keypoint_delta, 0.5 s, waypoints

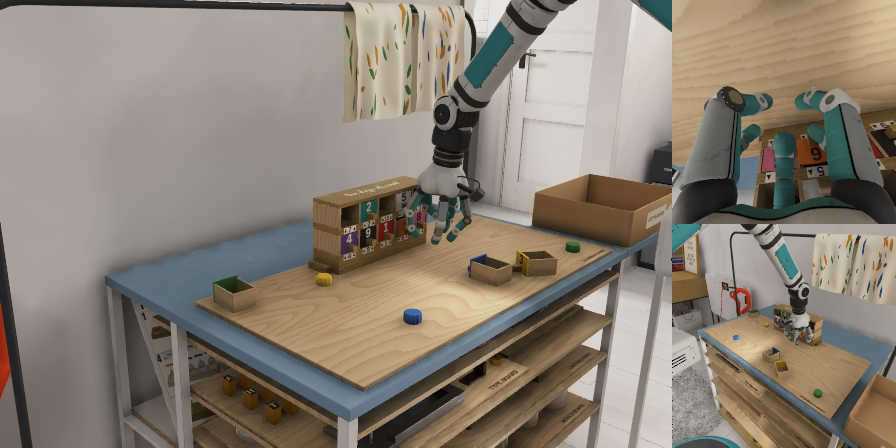R 211 425 1334, -10 99 9, -93 -13 34, 48, tips 0 -35 147, 33 -11 147, 24 33 146, 13 -17 93, -38 -13 146. Base. Camera 487, 0 30 96, 100 -1 0

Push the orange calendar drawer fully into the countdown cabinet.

R492500508504501498496500501t500500500i500500499m500501500r499500500l500500500 B500500500
